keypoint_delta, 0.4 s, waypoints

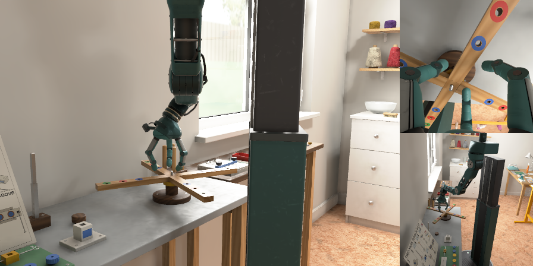R -103 313 1281, 0 100 -1, 88 0 48, 67, tips 0 -45 152, 34 20 152, -36 21 152. Base. Camera 412, 0 16 99, 100 -1 0

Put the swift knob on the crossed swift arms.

R456465429506505512488490552t500502500i502501500m499501501 B500500500
